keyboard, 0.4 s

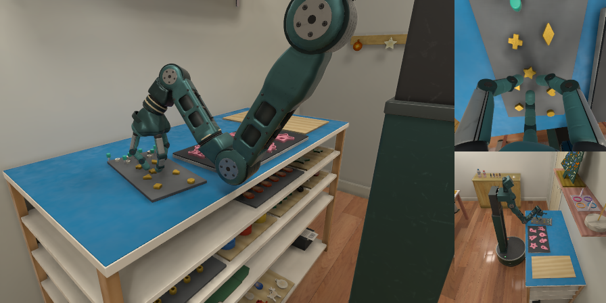R -202 296 706, 0 100 -1, 100 0 10, 26, tips 0 -23 152, 18 10 152, -18 10 152. Base. Camera 1115, 0 34 94, 100 1 0

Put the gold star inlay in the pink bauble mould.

> a4 w3 e1 z2
